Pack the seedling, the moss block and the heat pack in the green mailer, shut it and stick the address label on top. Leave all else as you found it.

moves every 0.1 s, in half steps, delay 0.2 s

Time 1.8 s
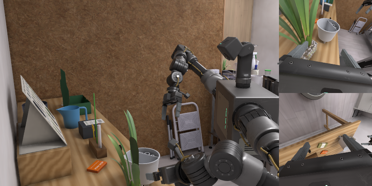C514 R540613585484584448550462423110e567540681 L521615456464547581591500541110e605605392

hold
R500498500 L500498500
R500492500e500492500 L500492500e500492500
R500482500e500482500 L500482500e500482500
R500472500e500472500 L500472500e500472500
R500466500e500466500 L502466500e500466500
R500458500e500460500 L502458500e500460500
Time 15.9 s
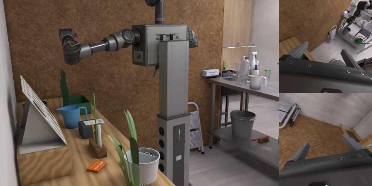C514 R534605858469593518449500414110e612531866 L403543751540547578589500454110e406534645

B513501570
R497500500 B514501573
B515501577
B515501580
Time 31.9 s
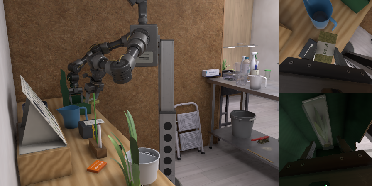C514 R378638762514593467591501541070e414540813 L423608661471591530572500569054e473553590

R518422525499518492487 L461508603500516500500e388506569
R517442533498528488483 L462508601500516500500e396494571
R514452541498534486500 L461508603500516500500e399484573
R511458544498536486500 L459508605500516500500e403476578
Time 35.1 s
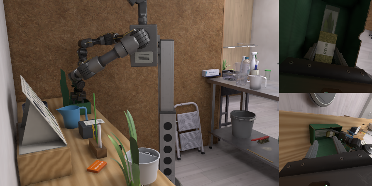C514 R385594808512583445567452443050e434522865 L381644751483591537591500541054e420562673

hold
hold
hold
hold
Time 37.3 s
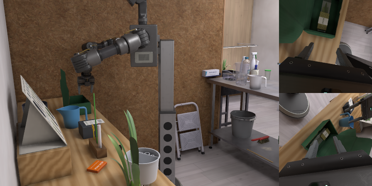C514 R394594787509574433490434426050e439535867 L405607717483591537591501541076e421542630

R510500463496528475500 L511476392
R508500465496528473500 L509474392
R508500465496528473500 L507474392500500500503
R506500464496526475500 L505476393500494500500
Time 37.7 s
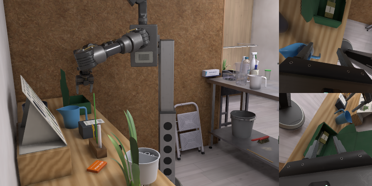C514 R396594779509570429462437433050e439540866 L407602693483591537591500541080e434536609

R506500462496526475500 L505476391500488498500
R504500464496526473500 L505476393500484498500
R504500464496526473500 L504478395498480498504
R502500464494526473500 L504480399498472498500
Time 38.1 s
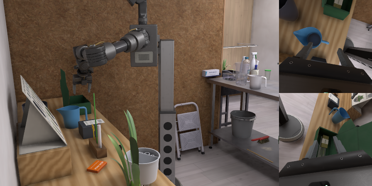C514 R397594771508566426438445444050e439545863 L408596670481591536588500548083e452530593

R502500464494524471500 L503480405500466498500
R499498465496524471500 L504480410500462498500
R500500464496524471500 L504480410498460498503
R500500464494524473500 L508482410498462498500
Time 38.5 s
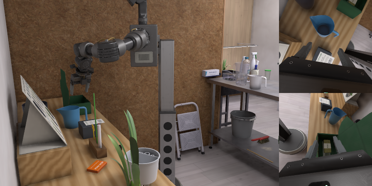C514 R397594763507562422418459460050e438549859 L409592649474591531574498567087e468524583

R500500464494524473500 L508480408500462498500
R500500464494524471500 L510480410500462498500
R500500464494522471500 L512480409500462498503
R500500464494522471500 L514482409498462498500
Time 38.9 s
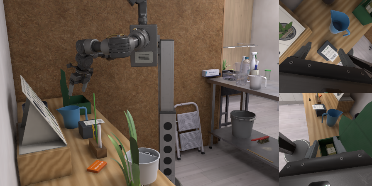C514 R397594755506558419405477477050e437554855 L410588629468592522552497585090e482519579

R499498467496520473500e495512483 L516482409498462498500
R500500474497516477500 L518480410498460498500
R499500482497512483500 L520480412500462498503
L524480413500462498500
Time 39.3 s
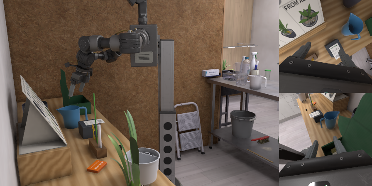C514 R397594748505554416400496492050e436558851 L414584609464593512525497597093e494514577

R500498498 L528480413498462498500
R502498500500500500500 L530480414498462498500e539494498
R500500500 L532480412500462498503
L536482413500462498500
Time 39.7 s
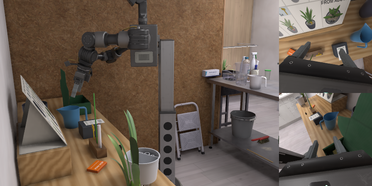C514 R397594747505553415400500495050e436559851 L420579591464593502497497600096e503511577

L542484415498462498500
L543484418498460498500
L545484418499460496500
L545492420498462498500
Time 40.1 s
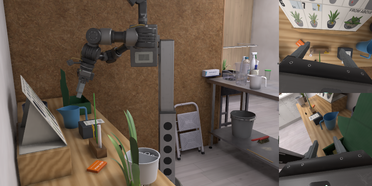C514 R396594747505553415400500495050e436559850 L428576572466594492468497595099e512509577

L547506422498462498500
L549512421500462498500
L547516422500462498500
L541536436498462498500
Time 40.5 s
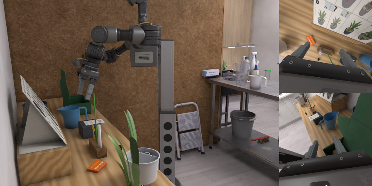C514 R396594747505553415400500495050e436559851 L438576555471594483443497582099e517507578

L534556449499460496500
L529570456498460498500
R500500500 L526578462498462498500
L522586473500466498500
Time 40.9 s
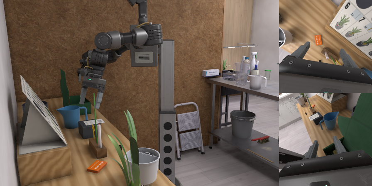C514 R396594747505553415400500495050e436559851 L446587542479595476421499562099e516507578

L517596482500470498500
L512606488498474498500
L509608493498478500500
L507610497500486500500
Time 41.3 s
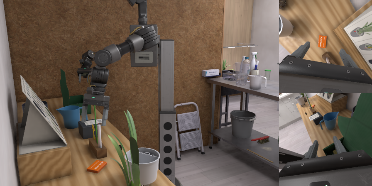C514 R397594747505553415400500495050e436559851 L450607537487595472409500542099e508511577

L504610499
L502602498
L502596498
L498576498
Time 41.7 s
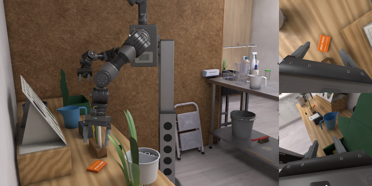C514 R397594747505553415400500495050e436559851 L451631536489595471407500535099e496520577

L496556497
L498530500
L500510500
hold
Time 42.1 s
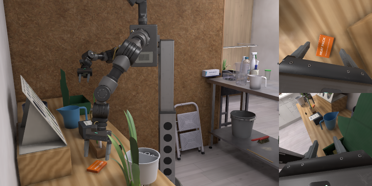C514 R396594747505553415400500495050e436559851 L451643535489595471407500536099e489527578

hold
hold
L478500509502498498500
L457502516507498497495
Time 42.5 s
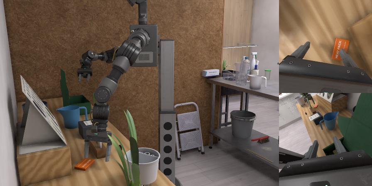C514 R397594747505553415400500495050e436559851 L451643535489595471407500536099e489527578

L443510517509496497500
L445520516509494497500e441530517
L460530510
L482534501
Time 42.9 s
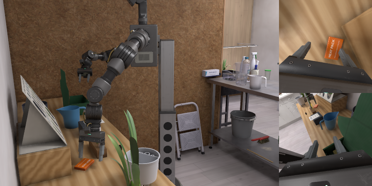C514 R397594747505553415400500495050e436559851 L441646539492597476406500533094e480532581

L498534498
L500528498
L500516500
L500504500
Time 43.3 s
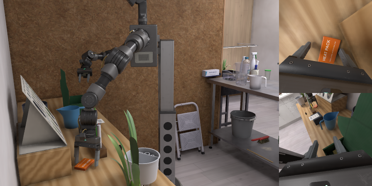C514 R397594747505553415400500495050e436559851 L438653539492597477405500533094e474539584

hold
L500500500500500500460
L500500500500500500460
L500500500500500500460
